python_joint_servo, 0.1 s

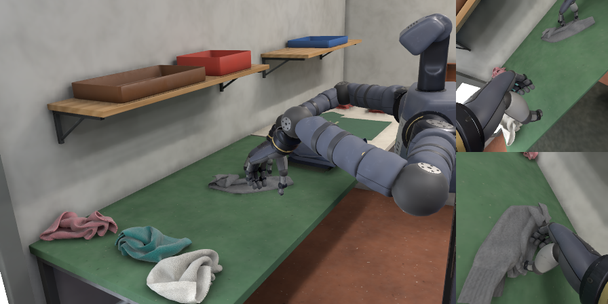R joints 87 51 -101 101 62 -45 40, 591 -193 23, 2 0 -100, 92 39 2, 43, tips 15 18 124, 21 75 125, 4 76 125, -13 77 122, -27 79 109. L joints 101 80 -85 121 96 -66 7, 459 289 193, 0 0 -100, -82 58 0, 52, tips 15 -13 124, 21 -80 125, 4 -80 125, -13 -81 122, -27 -83 109. Torso joints 604. Base. Camera 271 1321 647, 27 -91 -32, -96 -26 -5
right.servo_j([1.524, 0.891, -1.767, 1.768, 1.074, -0.792, 0.700])
right.gripper.move(0.043)
right.move_thumb(0.015, 0.018, 0.124)
right.move_index(0.021, 0.075, 0.125)
right.move_middle(0.004, 0.076, 0.125)
right.move_ring(-0.013, 0.077, 0.122)
right.move_little(-0.027, 0.079, 0.109)
left.servo_j([1.756, 1.402, -1.476, 2.105, 1.671, -1.147, 0.115])
left.gripper.move(0.052)
left.move_thumb(0.015, -0.013, 0.124)
left.move_index(0.021, -0.080, 0.125)
left.move_middle(0.004, -0.080, 0.125)
left.move_ring(-0.013, -0.081, 0.122)
left.move_little(-0.027, -0.083, 0.109)
torso.move(0.604)
base.move(0.000, 0.000, 0.000)

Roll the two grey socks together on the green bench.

right.servo_j([1.522, 0.892, -1.767, 1.769, 1.072, -0.791, 0.701])
right.gripper.move(0.044)
right.move_thumb(0.015, 0.017, 0.124)
right.move_middle(0.004, 0.077, 0.125)
right.move_ring(-0.013, 0.076, 0.122)
right.move_little(-0.028, 0.079, 0.109)
left.move_thumb(0.015, -0.014, 0.124)
left.move_middle(0.004, -0.079, 0.125)
